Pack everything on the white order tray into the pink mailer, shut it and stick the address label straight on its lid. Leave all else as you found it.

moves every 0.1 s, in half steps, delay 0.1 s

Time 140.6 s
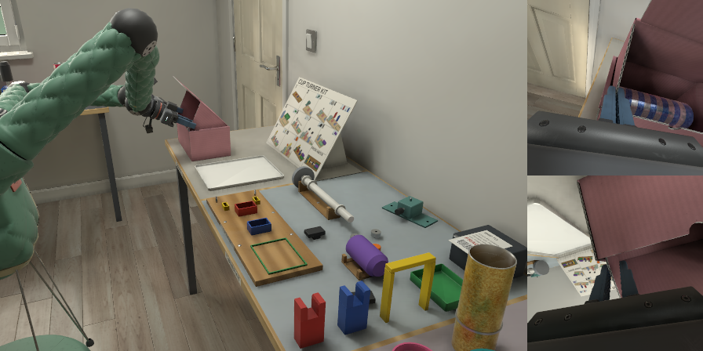C524 R435627657583548529470495595016e420530539 L416627709585538535540495408002e246609717

R453458478489490502500
R471458476483480506500
R488462476480474507500
R494464476478472507500
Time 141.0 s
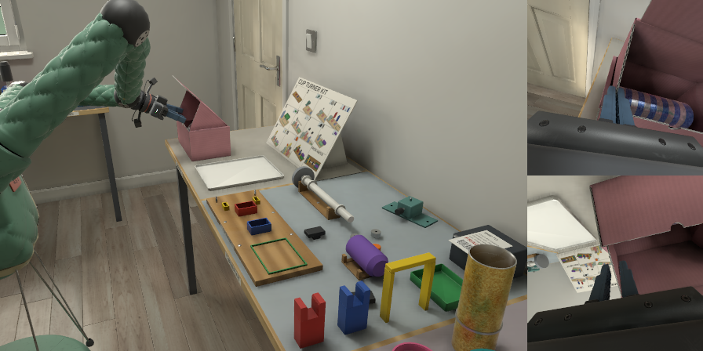C524 R427619653580552531463501593016e417523533 L416627709585538535540495408002e247609717

R495466479478472507500e510486457
R494466481478472507500
R493466480478472507500
R495466479476472508500
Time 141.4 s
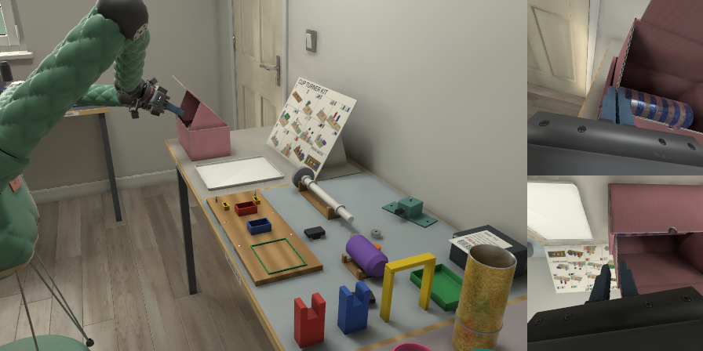C524 R426612649569561538444514582016e420518521 L416627709585539535540495408002e246609717

R497468480477472509500
R495466485478472507540
R496464494478472507540e513506483
R499466508477472509540e511510498
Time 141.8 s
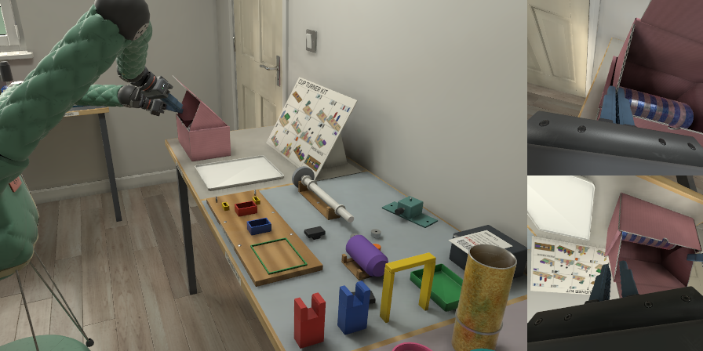C524 R425605645557572539427523564016e423517510 L416627709585539535540495409002e246609717

R502464518478474507540e515520512
R503464527476472506539e517528522
R502464529476472506500
R502462529478472507500
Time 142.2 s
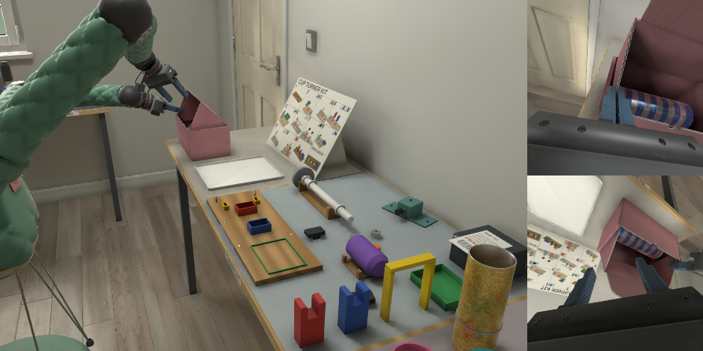C524 R425598649545581537414529542077e425519509 L416627709585538535540495408002e246609717

R502462529478472507500
R504464529478474507500
R501462530478472507500
R502464529478472507500
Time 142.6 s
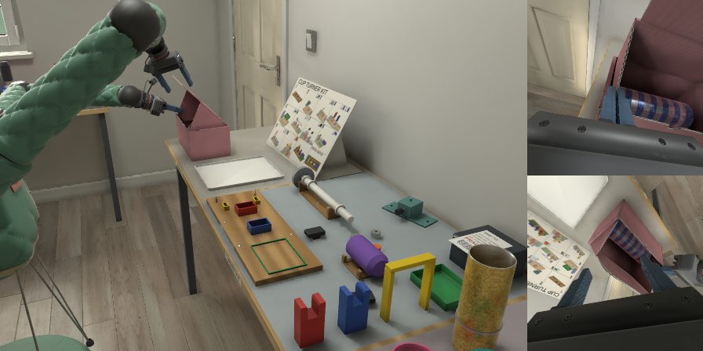C524 R426590656534589530406529519081e428524515 L416627709585538535540495409002e246609717

R506464530476472506500
R509470533476474506500
R518484543478474507500
R530500556478472507500
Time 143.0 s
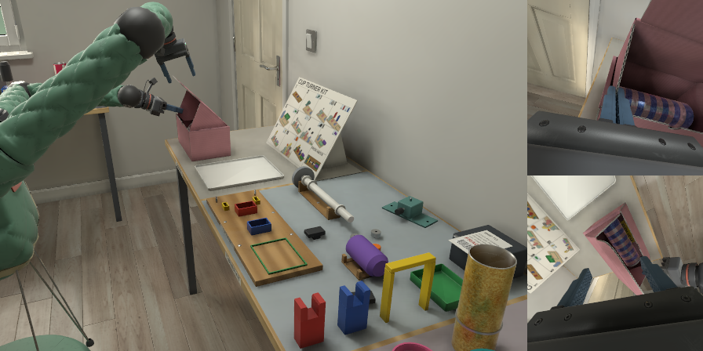C524 R427584663524595519403525494081e427530526 L416627709585538535540495408002e246609717

R540518562481474506500
R545530566483478504500
R540528554489484502500
R524522537493490502500
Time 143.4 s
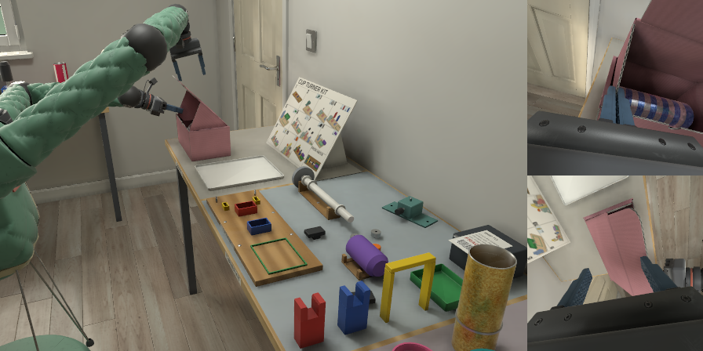C524 R436587678516598508406517472081e423541546 L416627709585538535540496408002e246609717

R500522511496496499500
R478526491499498497500
R473528486
R478532490e503514508
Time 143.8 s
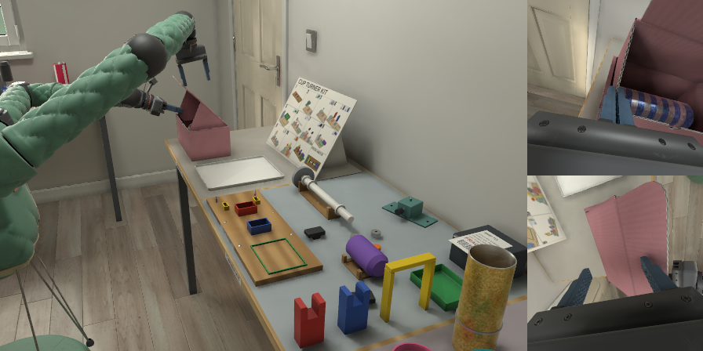C524 R436593682515599505407516466080e422546552 L416627709585538535540495408002e246609717

R478542491e503516510
R478548491
R485552494
R495548496
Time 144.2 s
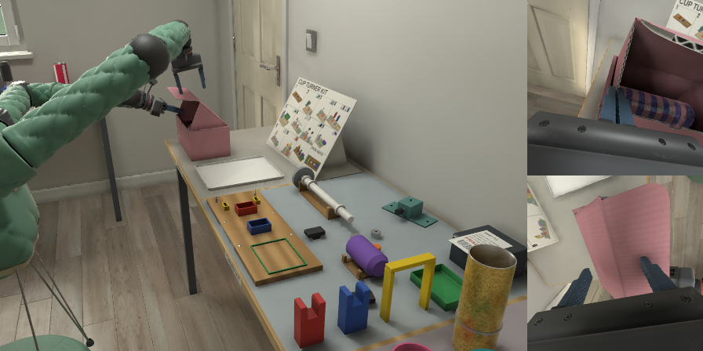C524 R432601680515599505407516466080e424547550 L416628709585539535540495408002e246609717

R504544500
R516540504
R523536507
R528530506
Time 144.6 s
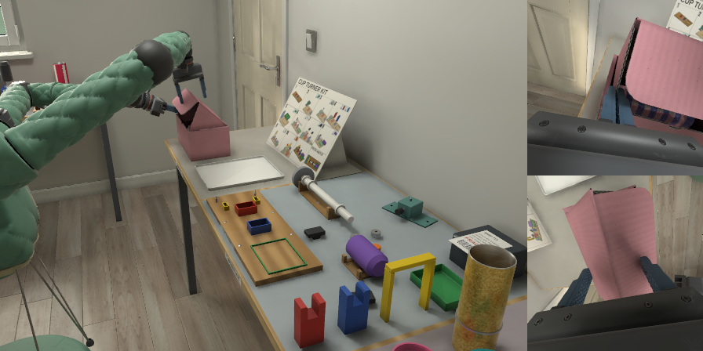C524 R433610681514599505407515466081e426551551 L416628709585540535540495408002e246609717

R528520506
R522510504501500498495
R499500497
R478492491501502498491
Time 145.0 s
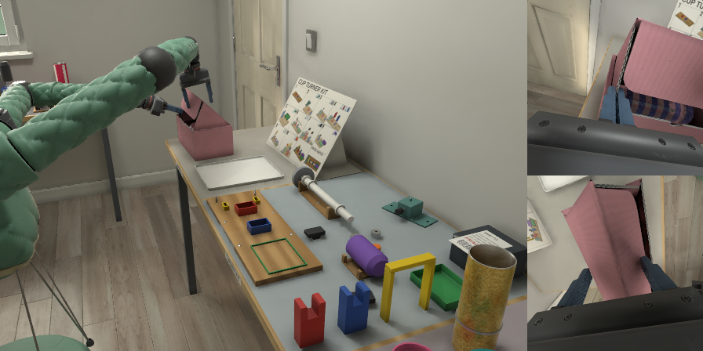C524 R439615683514599505407515466081e427555552 L416628709584540536541496409002e247608717

R468482488
R466478487503500499493
R473478487 L498496495501502498500
R480480490 L499496497
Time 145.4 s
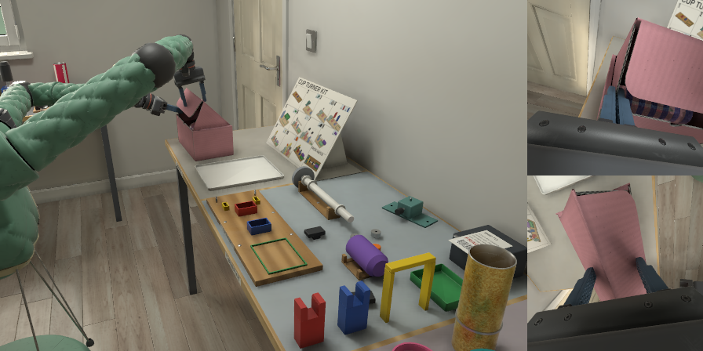C524 R433612681515599505407516466066e427552550 L416628709585540535540496409002e247608717

R489488494
R495496496
hold
hold
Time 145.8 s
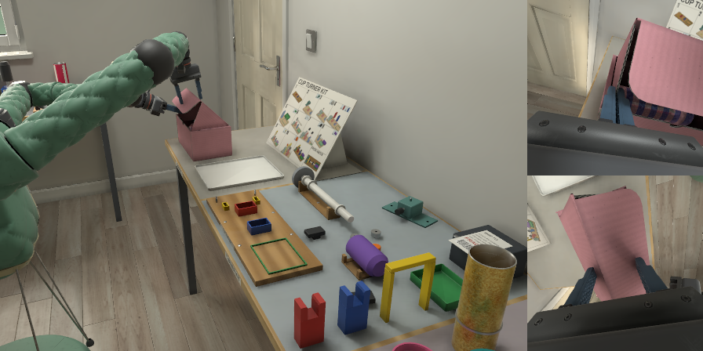C524 R431610680515599505407516466065e426550549 L416628709585540535540496408002e247608717

L499496497501500498514
hold
hold
hold
L495494496
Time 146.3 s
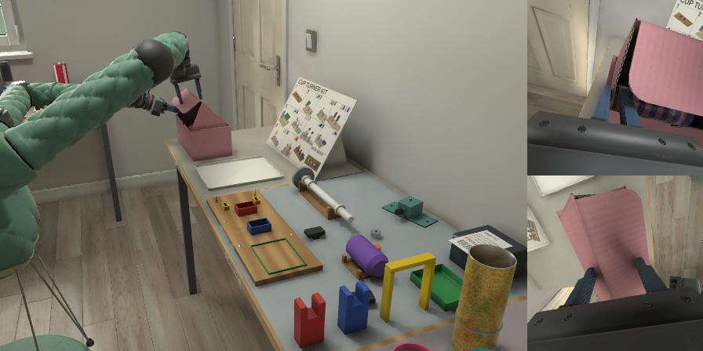C524 R431610680515599505407516466065e426550549 L416628709585539535540496408016e246608717

L473484486500498500500
L454472480499500502484
L459470495501512509500
L477470515503524514500e473512487
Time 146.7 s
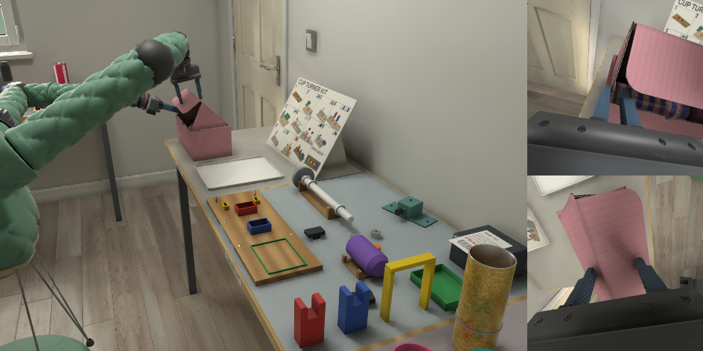C524 R431610680515599505407516466065e426550549 L411625707585540536540496409013e242610716

L492474527503530516500e485510494
L498476533503530516500
L501478532503530516500
L501478532503532516500
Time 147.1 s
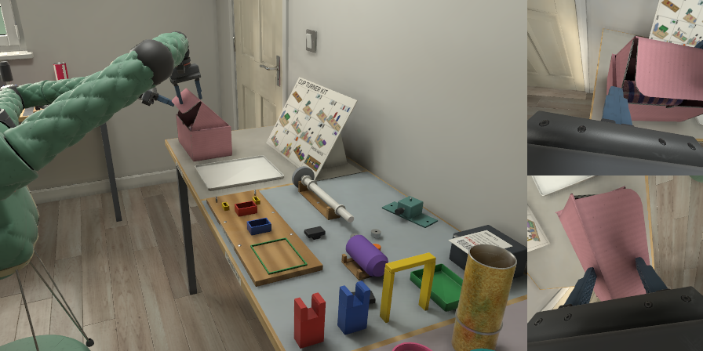C524 R430610680515599505407516466065e426550549 L408620712585549519522501402000e237611714

L499478532503532514500
L501478530505532515500
L509480527504532517500
L518484520504532517500
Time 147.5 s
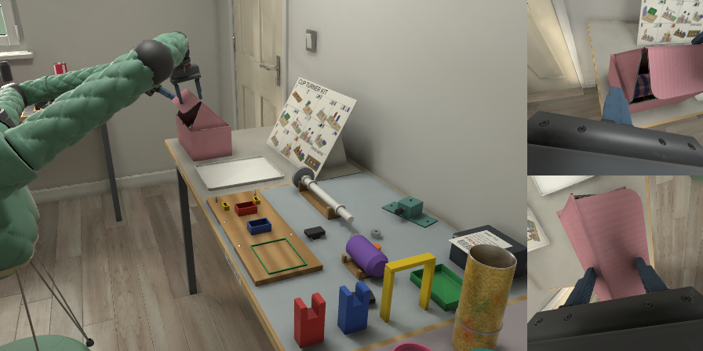C524 R430610680515599505407516466065e426550549 L408616720581558501497505400000e240610715

L530490511504532517500
L543494506504532517500
L552496498503532516500
L555498495503530516500
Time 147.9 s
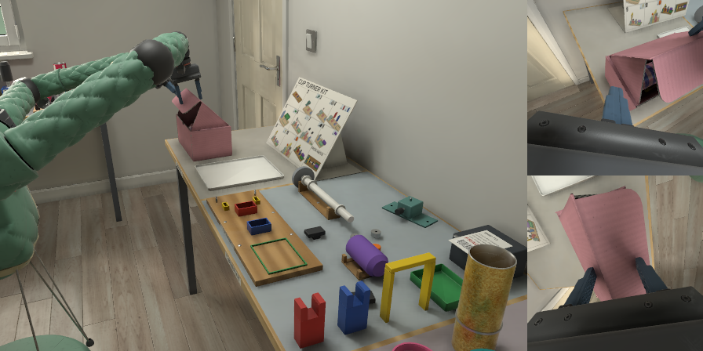C524 R431610680515599505407516466065e426550549 L415615724571568483472505404000e253604719

L557500496504530517500e606460514
L558500499504532517500
L558498499504532517500
L556502498504530517500
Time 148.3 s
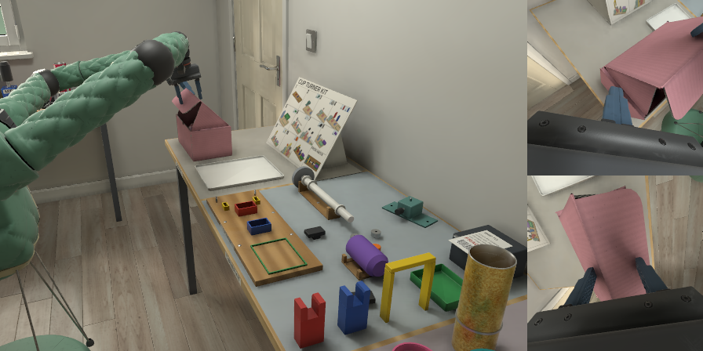C524 R431610680515599505407516466065e426550549 L427615724556577469450502414000e273596722

L555500497504530517500
L554498499504530517500
L555500495504532517500e619474485
L553506490504530517500e617476480
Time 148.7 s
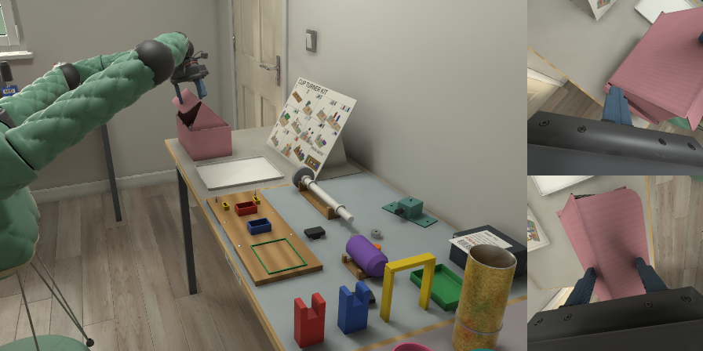C524 R431610680515599505407516466065e426550549 L440616724537584460431496428000e297590722

L552514477504530517500e618484476
L546528462504530517500e608498475
L538540444505530515500e599502476
L533550431503528514500e588508476
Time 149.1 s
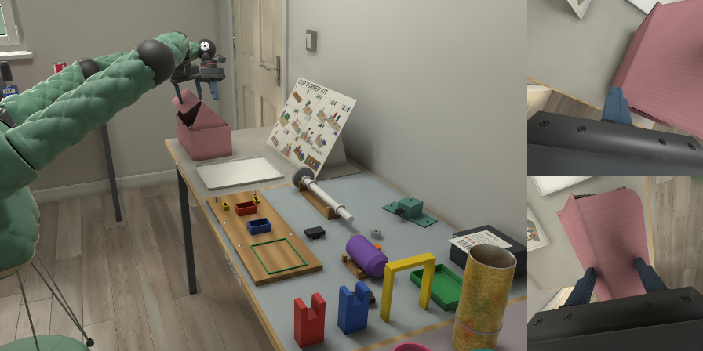C524 R431610680515599506407516466065e426549549 L451620720517588456417488446000e318586718

L525548435504522512500
L517542444503516510500
L506538455502512505500
L499532468
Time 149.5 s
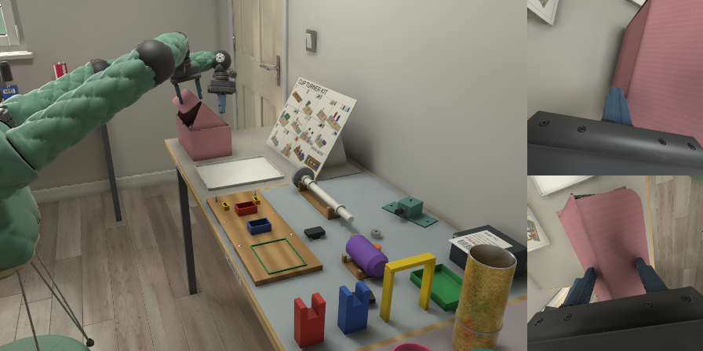C524 R431610680515599506407516466065e426549549 L457631707500590456410481461000e331587714

L494530476500502500500
L493526480
L497514486e512508496
hold
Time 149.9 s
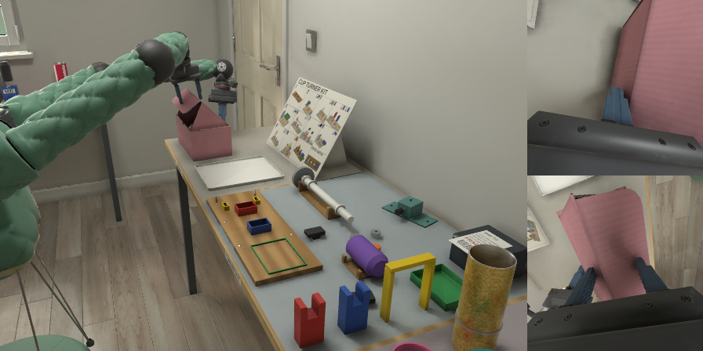C524 R431610680515599505407516466065e426549549 L457639701498590456409480464000e331590715

hold
hold
R507506498501496496500
R513514499503494493500
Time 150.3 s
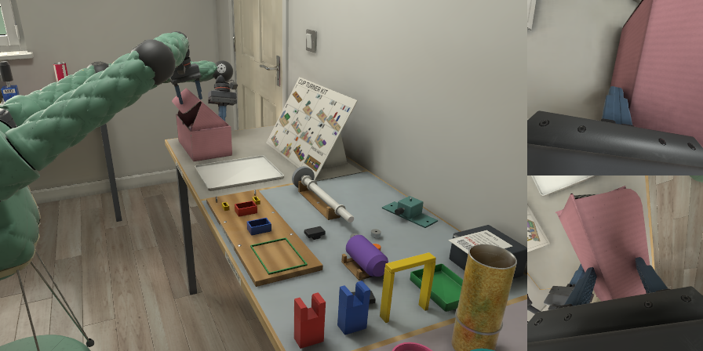C524 R431610680515599506407516466065e426549549 L457640701498590456409481464000e331589715

R515520499504496489500
R513522499503498486496
R511520500506500485500
R508518501506500483491e491502514
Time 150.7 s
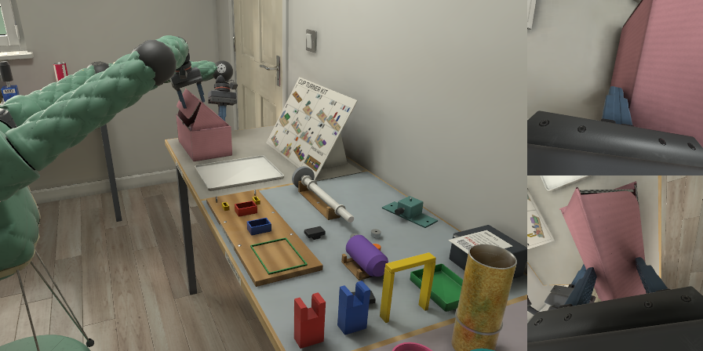C524 R433614680522597508410523464065e427550548 L457640701498590456409480464000e331589715

R504518500506500483500
R501520498506500483500
R501520498505500487500
R497518497505500487500
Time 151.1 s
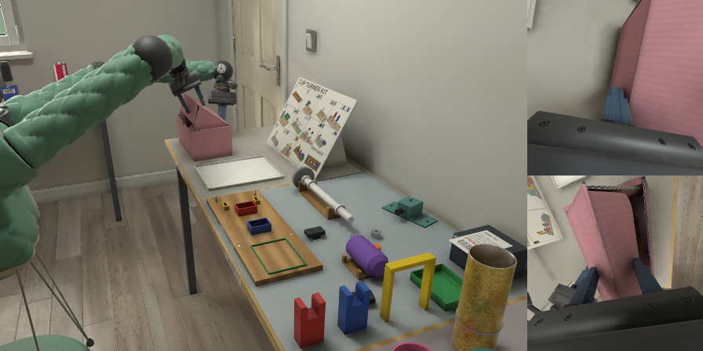C524 R435618681533594513413535465057e425546548 L457640701498590456409481464000e331589715

R495518496505500487500
R493520495504500489506
R493520495503500493500
R495520496502500494500
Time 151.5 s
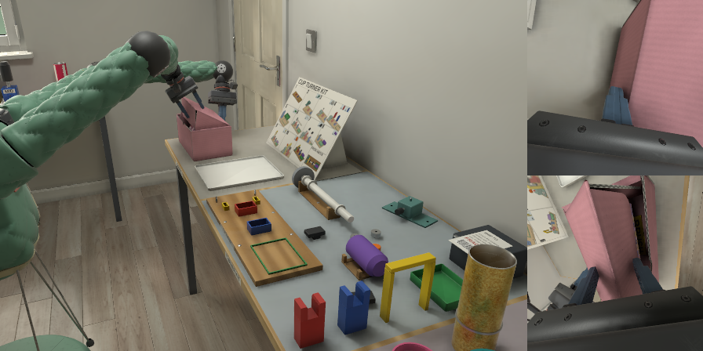C524 R434622680541589517417545467057e424544548 L457640701498590456409481464000e331589715

R497514497
hold
hold
hold
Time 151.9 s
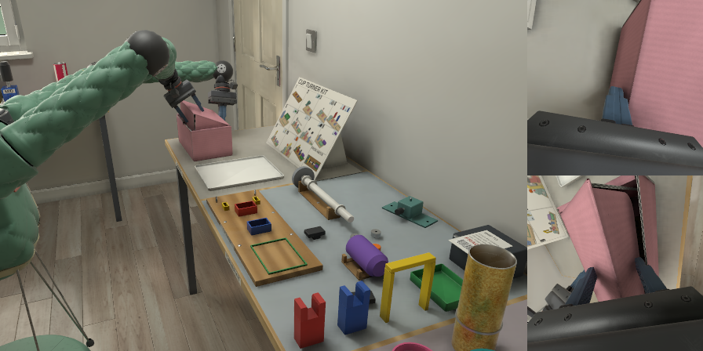C524 R433625680544588518418548467064e423544548 L457640701498590456409481464000e331589715

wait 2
R491498495495500513500
R484496492490500526510
R482498491488500532500
R480500490488500532516
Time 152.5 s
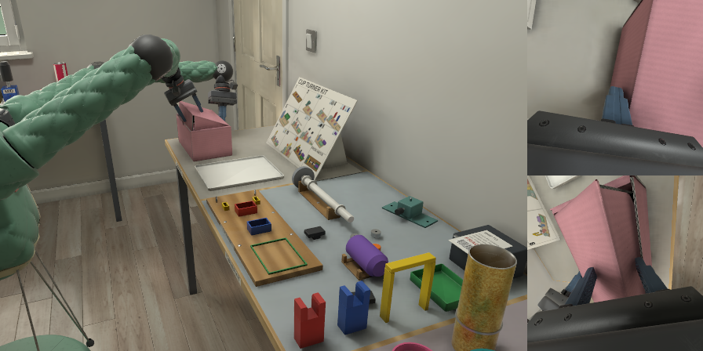C524 R431625679534593513413536465064e425546548 L457640701498590456409480464000e331589715

R482504491489500530500
R484504492489500528500
R487512495492500521500
R491518496495500513500
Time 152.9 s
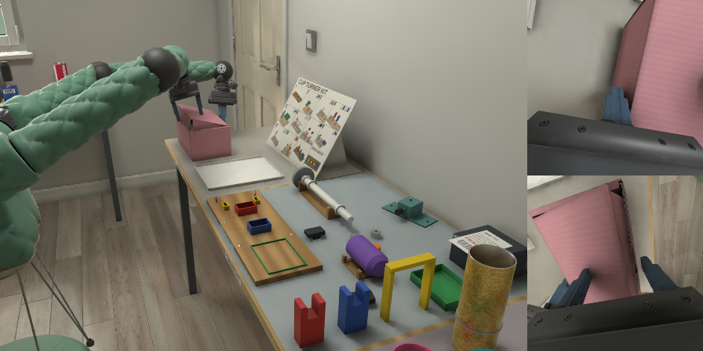C524 R428626678514599505408515463081e429554549 L457640701498590456409481464000e331589715

R493520497
R495520496
R497518497
R497516497
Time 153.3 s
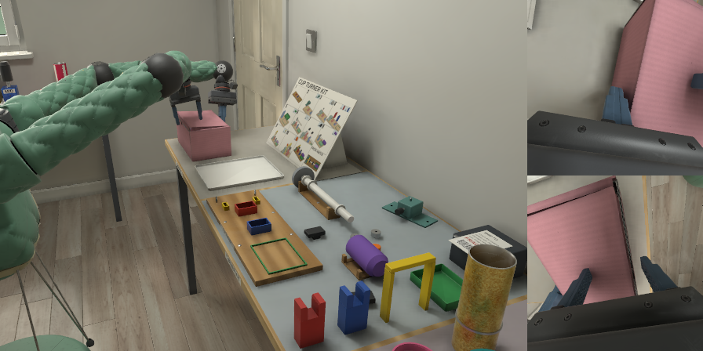C524 R428630678510599504408511463081e431558550 L457640701498590456409481464000e331589715

R499512497
R498510499
hold
hold
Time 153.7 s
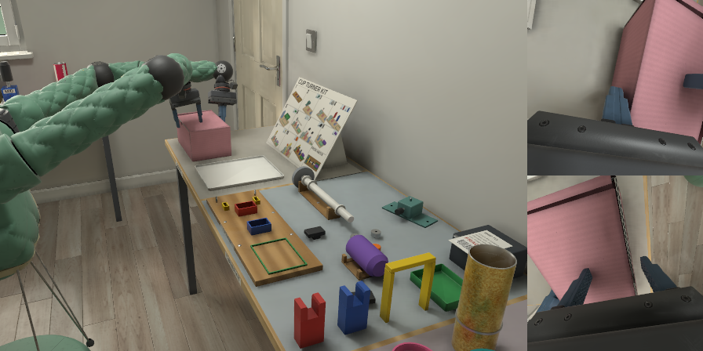C524 R428633678510599504408511463080e431560550 L457640701498590456409481464000e331589715

hold
R499468497 L503468514
R501436492500500500488e488482504 L505436527
R515420465504500495500 L495412530505500498500
R528428438504500491500 L480406525511502493500e495472496
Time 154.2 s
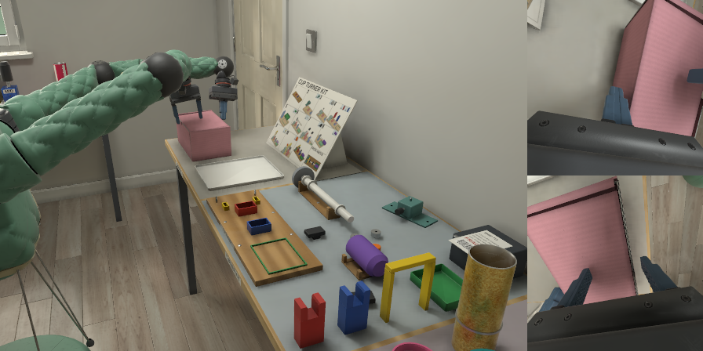C524 R428629678510599504408511463080e430556549 L458636704498590456409480464000e332587714

R542442418505500487500 L459414508518504487500e459474508
R549456411506500485500 L440430494522504483500e432480517
R554468409506500485500 L442450491519504484500
R557478412506500485500 L458466493514502490500
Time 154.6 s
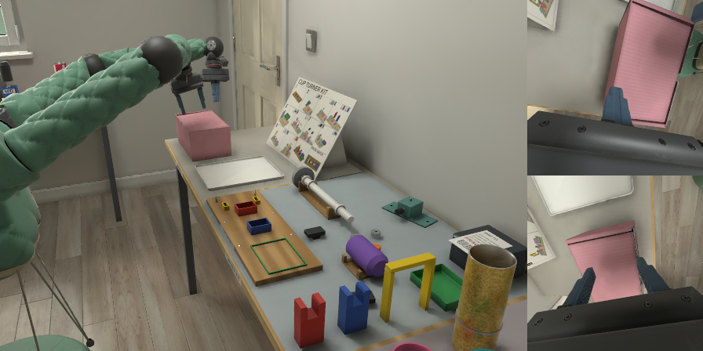C524 R437614662520598508409521464068e435544531 L450616707506594467407493464000e321581716

R562486415506502485500 L481484495508502497500
R566492412506502485500e522488425
R566492412506500485500e519490426 L500498496500500500500
R566490412504500484500e518494425
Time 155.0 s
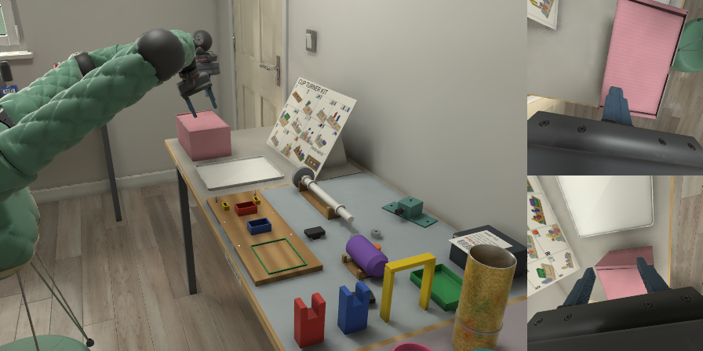C524 R450612643531594512412533466068e440539511 L445612706510596474406500465000e314580718

R563494413503502486500e517502427 L497494497
R562494415505500487500e515504427
R567494414506500485500
R564494415506502485500
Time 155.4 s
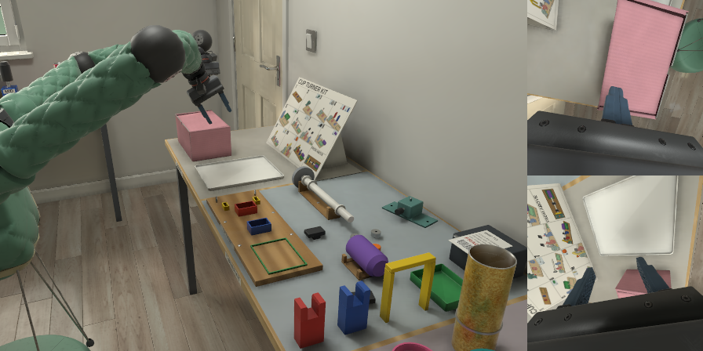C524 R465610625541590516416544467068e443536491 L444612706510596474406500465000e314580718

R564494415505502487500
R565494413505500487500e511514427
R567494414505500487500e507514430
R565494413504500489500e505518429
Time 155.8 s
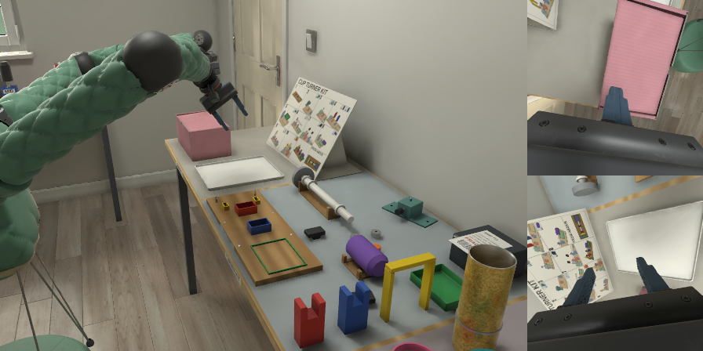C524 R480610606550584519421554470068e444537471 L444612706510596474406500465000e314580718

R564496415504500491500
R566496416504500491500
R569498413502502490500e505528436
R568500412503502493500e502526439
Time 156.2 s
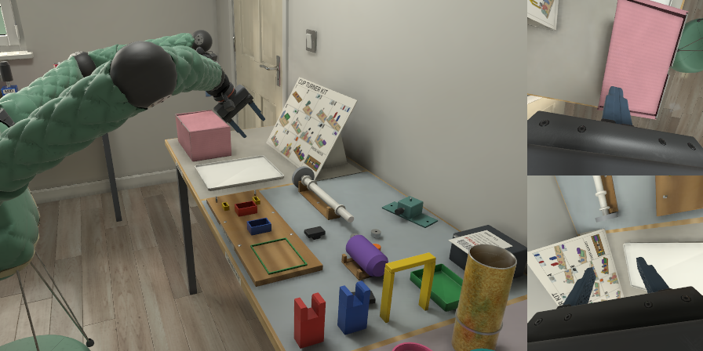C524 R495609588557579522426561472068e445540453 L444612706510596474406500465000e314580718

R565498418502500494500e500528442
R566498416502500494500e500532444
R566498416502500494500e499532446
R569498415e500534449
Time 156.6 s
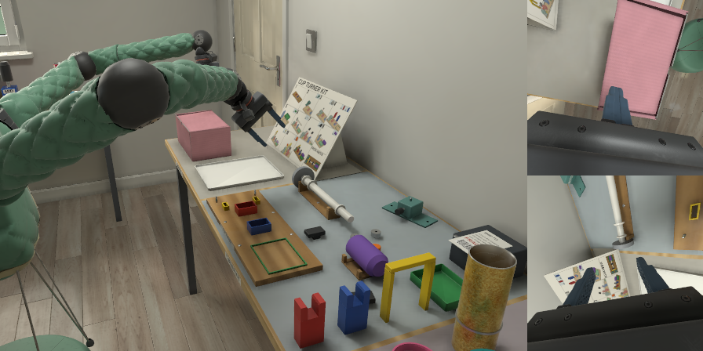C524 R510610570561576523429565473068e443545437 L444612706510596474406500465000e314580718

R568500417501500496500e500534455
R567500419501502496500e499534457
R565500418501502496500e500534461
R565500418e498532465
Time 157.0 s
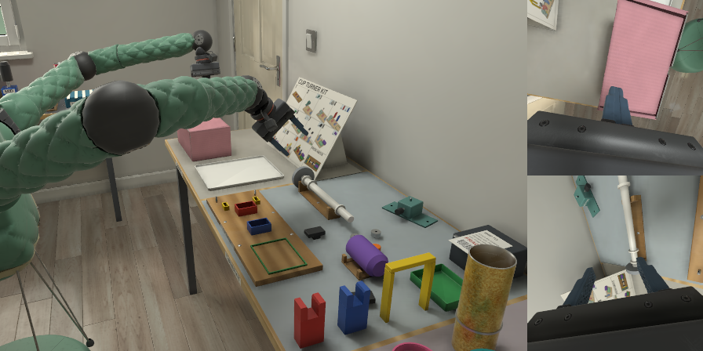C524 R526610552563574524431567474068e441551423 L444612706510596474406500465000e314580718

R568502417501500496500e499532468
R569500415e499530470
R566500416501500496500e500530477
R565500418e501530479
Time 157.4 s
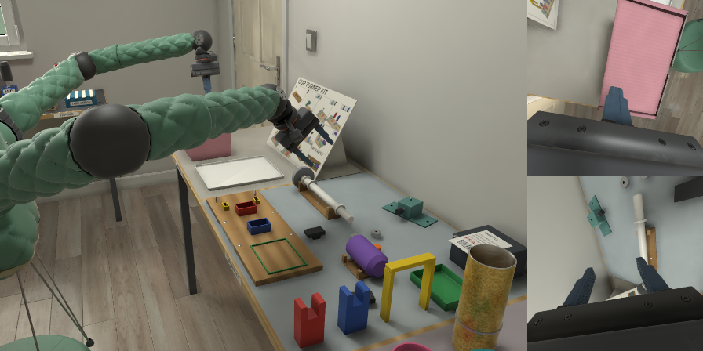C524 R541611534564573524432569474068e439557413 L444612706510596474406500465000e313580718

R567500419501500496500e504528484
R567500419
R566500416501500496500
R565498418
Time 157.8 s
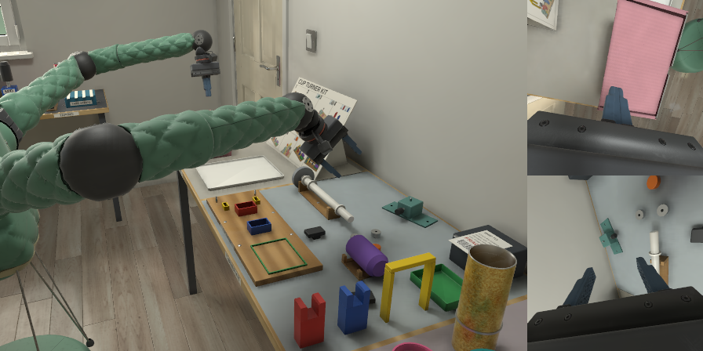C524 R556612517566571525433570475068e438563406 L444612706510596474406500465000e313580718

R568500417501500496500e509526499
R565502420e511520506
R567498419501502496500e514522509
R567498420e515528510
